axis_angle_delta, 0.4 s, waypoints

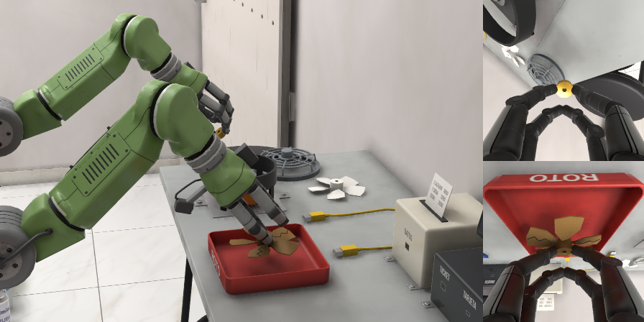R 569 -230 69, 62 -4 -78, 5 100 0, 17, tips 18 -15 146, 18 18 146, -18 6 143, -18 -5 142. L 602 200 93, 66 -1 -75, -52 71 -47, 19, tips 18 18 146, 18 -16 147, -18 -6 146, -18 4 146. Base. Camera 211 -1291 609, 26 90 -36, 96 -28 0

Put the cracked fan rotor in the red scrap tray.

right position: 0.0 -0.1 -3.2; rotation: 0.11 -0.97 -0.21 0.1; gripper: 0.2; thumb: 0.0 2.3 -1.2; index: 0.0 -3.2 -1.7; middle: 0.0 -2.1 -1.2; ring: 0.0 2.0 -1.2
left position: 0.0 0.0 0.0; gripper: 0.4; thumb: 0.0 -1.5 -0.6; index: 0.0 2.1 -0.9; middle: 0.0 2.3 -1.2; ring: 0.0 -2.3 -1.3
base: 0.0 0.0 0.0
